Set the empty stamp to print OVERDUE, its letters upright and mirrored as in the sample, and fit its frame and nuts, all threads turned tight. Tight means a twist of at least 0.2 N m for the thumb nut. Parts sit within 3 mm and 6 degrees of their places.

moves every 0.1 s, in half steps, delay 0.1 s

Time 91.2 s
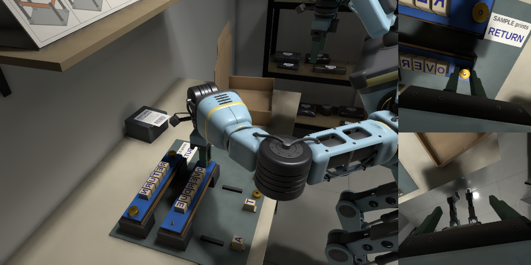C535 R595606509499600499549501587110e636567572 L497655430500600500555500584025e533599362

L500502500500566500500
hold
hold
L500502500500500500500
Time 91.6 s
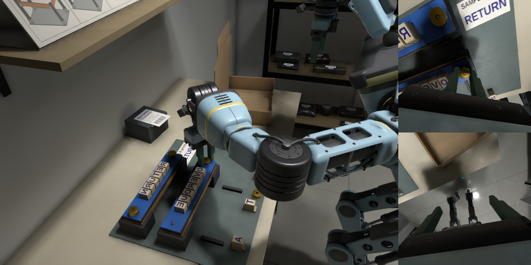C535 R595606509500600499549501587110e636567572 L497655430500600500583500555025e533600362

hold
L500502500500500500510
L500502500500498500508
hold
hold
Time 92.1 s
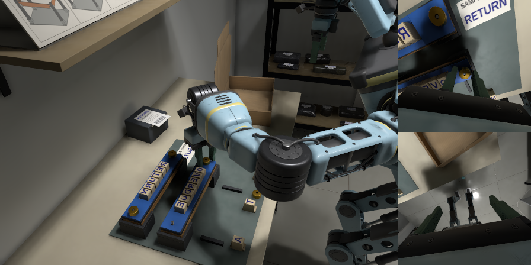C535 R595606509500600499549501587110e636567572 L497655430500600500583500556033e533600362

L500498500500492500500
L500498500500452500500e500492500
L500500500500410500500
L500500500500392500500
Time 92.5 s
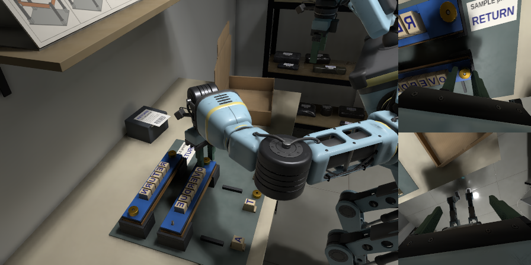C535 R595606509500600499549501587110e636568572 L497655430500600500559500581033e533599362

L500500500500388500500e500496500
L500500500500388500500
L500500500501388502500
L500500500500388500500e500496500
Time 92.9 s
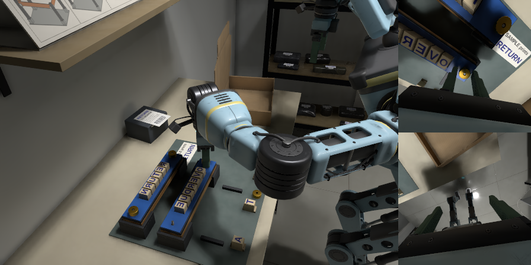C535 R595606509500600499549501587110e636567572 L497655430500600500478500598033e533599362

L500500500502386499500
L500500500502388499500
L501502498500388500500e499498502
L500500500500390500500
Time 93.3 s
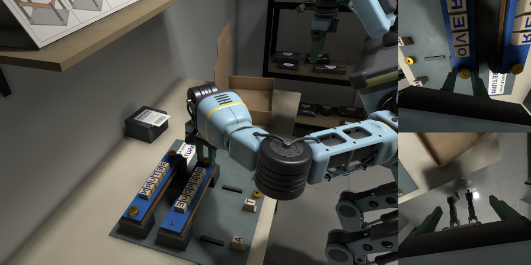C535 R595606509500600499549501587110e636567572 L497655430500600500411500547033e533598362

L501498502500388500500
L500500500500386500500e500496500
L500500500502386499500
L500500500502388499500
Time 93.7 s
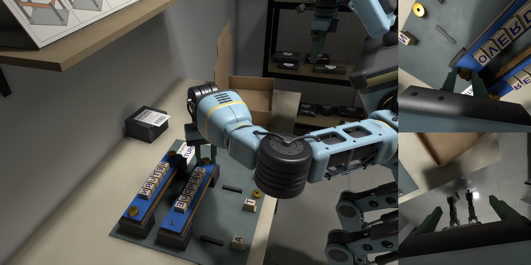C535 R595606509500600499549501587110e636567572 L497655430500600500404500474033e533598362

L500502500500388500500e500496500
L500500500500388500500
L500498500502388499500
L500500500502388499500e499496498
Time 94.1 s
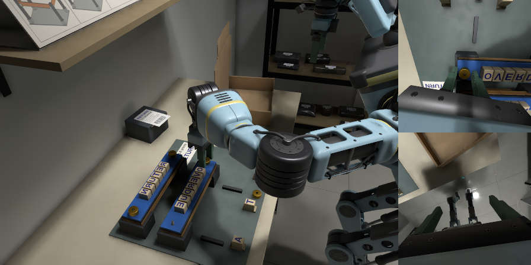C535 R595606509500600499549501587110e636567572 L497655430500600500466500406033e533598362

L500500500500386500500
L500500500500388500500
L500500500500396500479e499498498
L499500498500436500500
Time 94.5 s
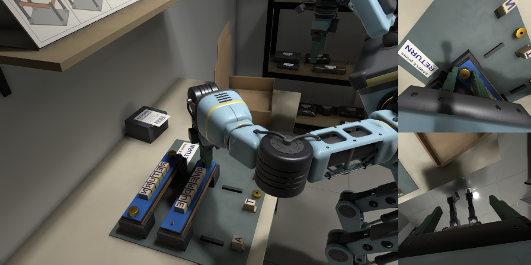C535 R595606509500600499549501587110e636568572 L497655430500600500547500412031e533597362

L500500500500478500500
L500500500
L500500500500508500500
L500500500500546500500
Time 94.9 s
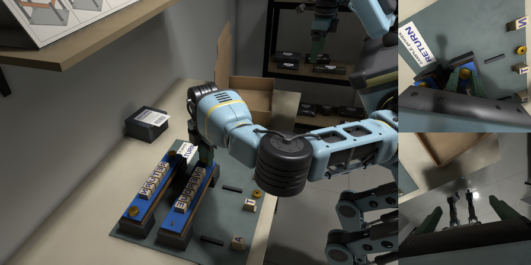C535 R595606509500600499549501587110e636568572 L497655430500600500554500416025e533597362

L500500500500586500500e499498498
L500500500500602500500
L500500500500606500500
L500500500500608500500e498498501
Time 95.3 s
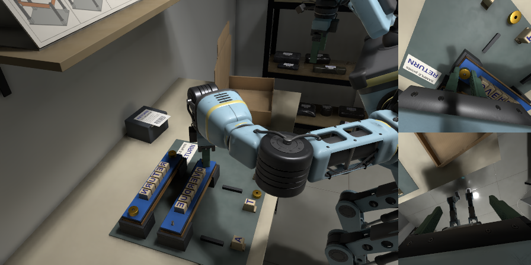C535 R595606509500600499549501587110e636567572 L497655430500600500485500401025e533598362

L500500500500608500500
L500500500498606501500
L500500500498606501500
L500500500498608501500e499498502
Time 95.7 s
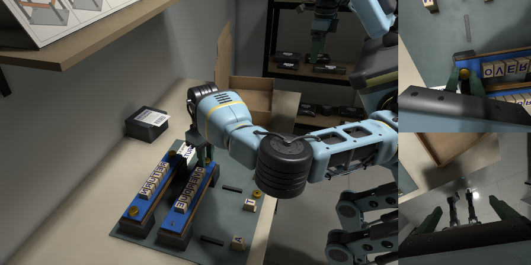C535 R595606509500600499549501587110e636568572 L497655430500600500424500435025e533598362

L500500500500606500500
L500500500500606500500
L500500500500606500500e499500502
L501500502498608501500
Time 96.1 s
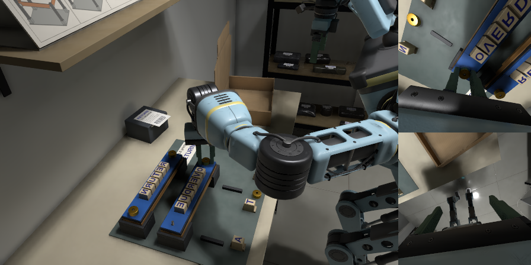C535 R595606509500600499549501587110e636567572 L497655430500600500402500521025e533598362

L501500502498606501500
L500500500500606500500e499498498
L500500500500606500500
L500500500500608500500
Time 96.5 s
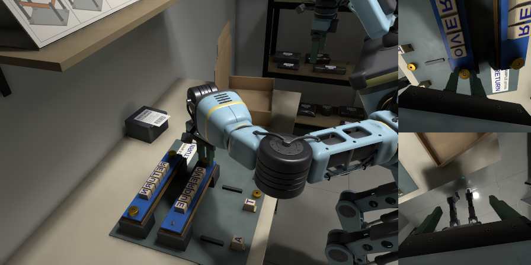C535 R595607509500600499549501587110e636568572 L497655430500600500439500579025e533598362

L500500500500600500500
L502500499500562500500
hold
hold
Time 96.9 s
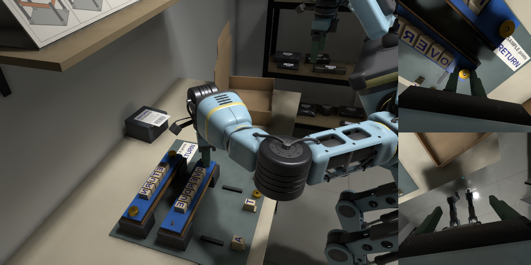C535 R595606509500600499549501587110e636568571 L497655430500600500492500600025e533599362

hold
L500500500500536500500e501494498
L500500500500572500500
L500500500498582501500
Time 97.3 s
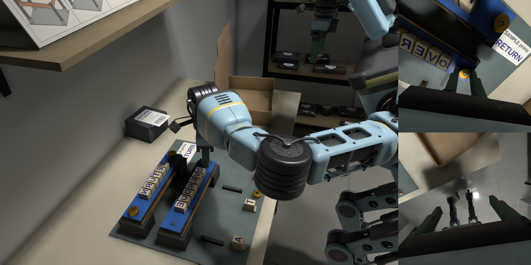C535 R595606509500600499549501587110e636568571 L497655430500600500518500598025e533599362

L500500500498576501500
L500500500500550500500
hold
L500500500500504500500
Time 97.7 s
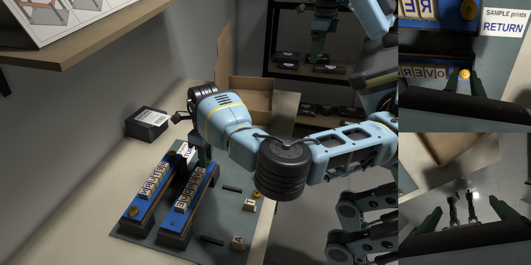C535 R595606509500600499549501587110e636568571 L497655430500600500552500586025e533600362

hold
L500500500500508500500
L500500500500538500500e501496498
L500500500500564500500
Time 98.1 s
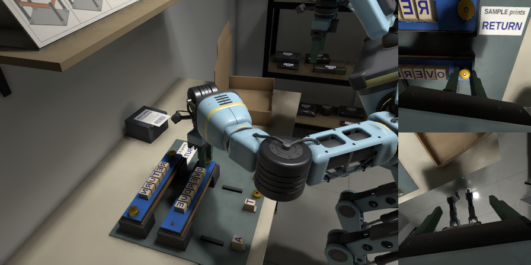C535 R595606509500600499549501587110e636568571 L497655430500600500563500578025e533599362

L500500500500548500500
hold
hold
hold
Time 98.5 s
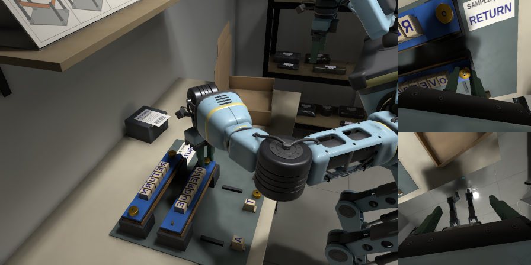C535 R595606509500600499549501587110e636568571 L497655430500600500577500564025e533600362

L500500500500502500511
hold
hold
hold
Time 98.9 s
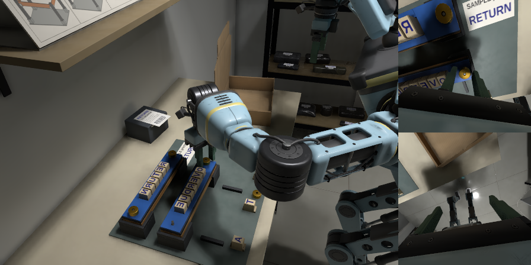C535 R595606509500600499549501587110e636568571 L497655430500600500577500563036e533600362

L500490500
L500472500
L502464499500498500500
L504470499500494500500
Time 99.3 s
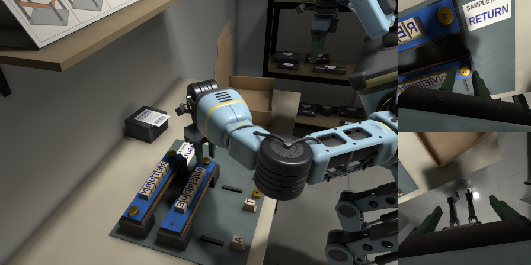C535 R595606509500600499549501587110e636568571 L497650430500600500577500564036e533598362

L511482493500480500500e504486491
L523492486500458500500
L536498480500434500500
L547502473500412500500
